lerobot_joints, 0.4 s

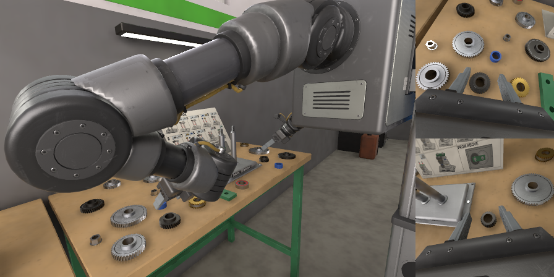R joints 51 54 -86 127 -14 -54 -92, 492 -192 79, 67 33 -66, 40 -92 -4, 62. L joints 19 75 -92 142 64 -61 -139, 356 414 70, 68 14 -72, 18 -98 -2, 62. Torso joints 783. Base. Camera -150 630 358, 79 -57 -22, -60 -80 -6
{"right_j1.pos": 50.6, "right_j2.pos": 53.6, "right_j3.pos": -86.3, "right_j4.pos": 127.5, "right_j5.pos": -14.4, "right_j6.pos": -54.1, "right_j7.pos": -92.3, "right_grip.pos": 56, "left_j1.pos": 18.9, "left_j2.pos": 75.0, "left_j3.pos": -91.7, "left_j4.pos": 141.9, "left_j5.pos": 63.8, "left_j6.pos": -61.3, "left_j7.pos": -139.4, "left_grip.pos": 56, "t1.pos": 783.3, "forward.pos": 0.0, "left.pos": 0.0, "turn_left.pos": 0.0}

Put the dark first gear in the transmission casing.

{"right_j1.pos": 55.5, "right_j2.pos": 51.0, "right_j3.pos": -87.8, "right_j4.pos": 126.3, "right_j5.pos": -26.5, "right_j6.pos": -54.8, "right_j7.pos": -82.7, "right_grip.pos": 56, "left_j1.pos": 14.1, "left_j2.pos": 74.3, "left_j3.pos": -90.5, "left_j4.pos": 143.1, "left_j5.pos": 71.8, "left_j6.pos": -58.0, "left_j7.pos": -144.6, "left_grip.pos": 56, "t1.pos": 783.3, "forward.pos": 0.1, "left.pos": 0.0, "turn_left.pos": 0.0}
